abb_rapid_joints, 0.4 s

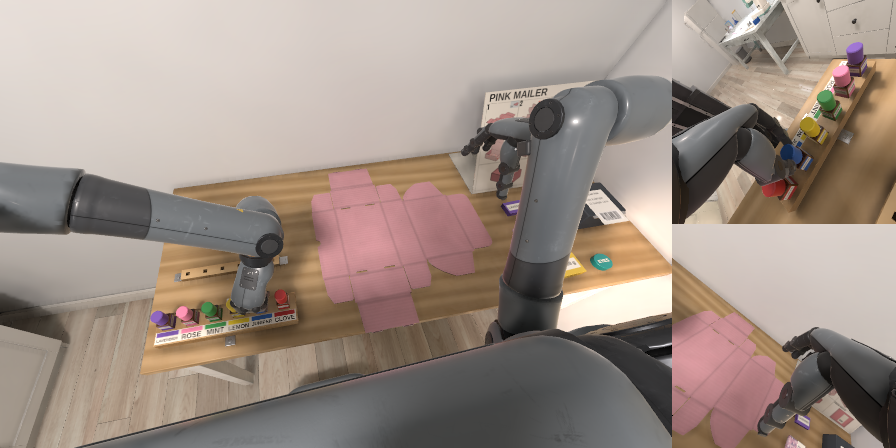R joints 6 16 23 138 25 -111 -2, 436 -381 320, 0 0 -100, 100 0 0, 96, tips 17 -13 122, 29 106 123, 6 107 125, -18 107 121. L joints 83 43 -109 115 104 -72 -128, 363 115 92, 9 -5 -99, 89 -45 10, 9, tips 16 -29 123, 25 -64 124, 6 -45 63, -14 -43 56. Torso joints 769. Base. Camera 119 -15 712, 54 -12 -83, -21 -98 0
T_ROB_R: MoveAbsJ [6.1,15.6,23.2,138.2,25.3,-110.9,-2.1], vmax, fine, tool0;
T_ROB_R: g_MoveTo 96.0;
T_ROB_R: Set_thumb [16.9,-12.7,121.9];
T_ROB_R: Set_index [29.1,106.0,123.5];
T_ROB_R: Set_middle [5.6,107.0,124.6];
T_ROB_R: Set_ring [-18.0,106.8,121.1];
T_ROB_L: MoveAbsJ [83.2,43.1,-108.9,114.6,103.9,-72.2,-128.3], vmax, fine, tool0;
T_ROB_L: g_MoveTo 8.9;
T_ROB_L: Set_thumb [16.0,-29.4,123.2];
T_ROB_L: Set_index [25.1,-64.5,124.4];
T_ROB_L: Set_middle [5.6,-45.1,63.2];
T_ROB_L: Set_ring [-13.6,-43.1,56.2];
Set_torso [769.3];
Set_base [0.0,0.0,0.0];

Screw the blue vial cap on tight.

T_ROB_R: MoveAbsJ [6.2,15.7,23.2,138.2,25.4,-111.0,-2.1], vmax, fine, tool0;
T_ROB_L: MoveAbsJ [88.6,37.0,-117.3,122.7,85.2,-77.9,-151.7], vmax, fine, tool0;
T_ROB_L: g_MoveTo 0.0;
T_ROB_L: Set_thumb [20.2,-45.9,118.1];
T_ROB_L: Set_index [23.6,-47.5,118.4];
T_ROB_L: Set_middle [5.6,-45.2,63.2];
T_ROB_L: Set_ring [-13.3,-42.3,56.5];
